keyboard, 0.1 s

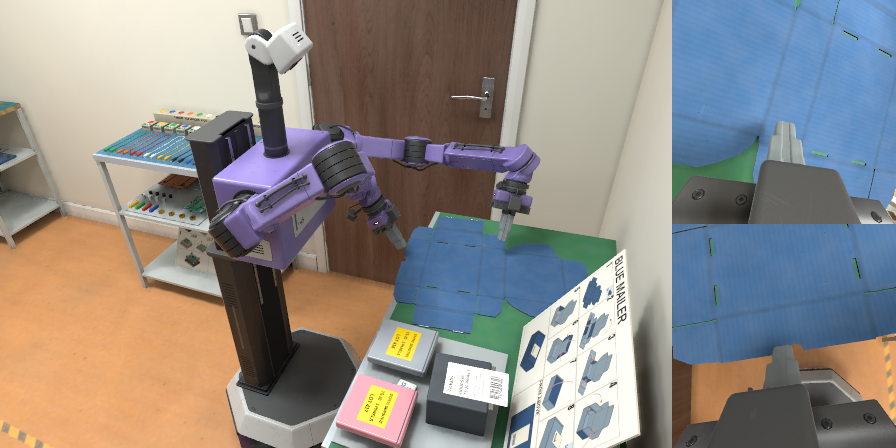R 125 815 1121, 49 85 -16, -29 -1 -96, 0. L 405 799 1108, -26 88 -41, -96 -19 19, 0. Base. Camera 1641, -4 55 84, 100 7 0

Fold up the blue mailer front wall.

R> f1 w1
